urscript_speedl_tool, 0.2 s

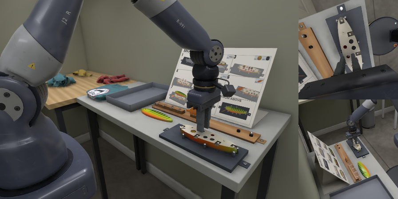R 153 275 501, 0 100 0, -74 1 -67, 21. Base. Camera 332, -2 33 94, 100 6 0

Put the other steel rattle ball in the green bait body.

speedl(in_tool([0.053, -0.064, -0.044, 0.00, 0.00, 0.00]), a=5)
rq_move(207)
set_base([0.000, 0.000, 0.00])
